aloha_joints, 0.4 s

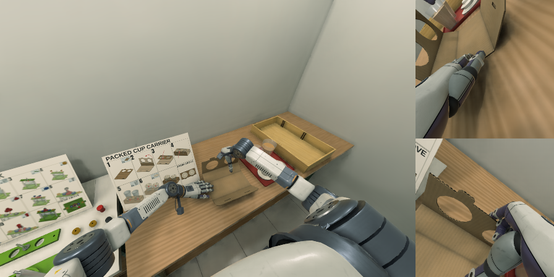R joints 9 46 -14 103 32 -67 27, 525 -371 983, -4 0 -100, 99 -11 -4, 71, tips 15 -13 123, 16 104 124, 6 44 74, -10 40 66, -21 39 59. L joints 48 -2 -88 45 102 -34 -68, 482 -161 832, 2 -14 -99, 1 99 -14, 31, tips 55 -104 75, 27 -144 97, 4 -156 99, -18 -145 97, -40 -123 85. Torso joints 884. Base. Camera 119 -39 1605, 67 -36 -65, -47 -88 0
[0.838, -0.038, -1.541, 0.794, 1.774, -0.586, -1.191, 0.32, 0.055, -0.104, 0.075, 0.027, -0.144, 0.097, 0.004, -0.156, 0.099, -0.018, -0.145, 0.097, -0.040, -0.123, 0.085, 0.150, 0.802, -0.237, 1.802, 0.555, -1.163, 0.476, 0.74, 0.015, -0.013, 0.123, 0.016, 0.104, 0.124, 0.006, 0.044, 0.074, -0.010, 0.040, 0.066, -0.021, 0.039, 0.059, 0.884, 0.000, 0.000, 0.000]

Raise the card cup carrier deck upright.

[0.852, -0.105, -1.614, 0.672, 1.725, -0.638, -1.131, 0.17, 0.056, -0.103, 0.075, 0.028, -0.123, 0.114, 0.006, -0.124, 0.124, -0.018, -0.137, 0.104, -0.041, -0.123, 0.085, 0.145, 0.811, -0.235, 1.817, 0.573, -1.193, 0.480, 0.75, 0.015, -0.013, 0.123, 0.016, 0.105, 0.124, 0.006, 0.044, 0.074, -0.010, 0.040, 0.066, -0.021, 0.039, 0.060, 0.883, 0.000, 0.000, 0.000]
